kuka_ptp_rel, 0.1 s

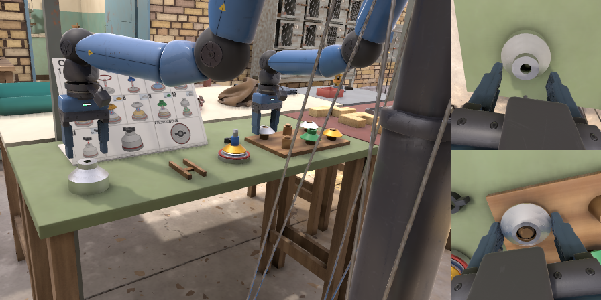R joints -4 12 73 0 -84 4, 499 -184 48, 0 0 -100, 0 -100 0, 69. L joints 33 5 89 0 -94 -33, 406 424 93, 0 0 -100, 0 -100 0, 64. Torso joints 845. Base. Camera -408 623 379, 77 -55 -33, -56 -82 6

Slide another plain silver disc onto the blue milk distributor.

R: PTP_REL {A1 -0.71, A2 -0.74, A3 3.91, A4 0.00, A5 -3.17, A6 0.70}
R: GRIP(64.1)
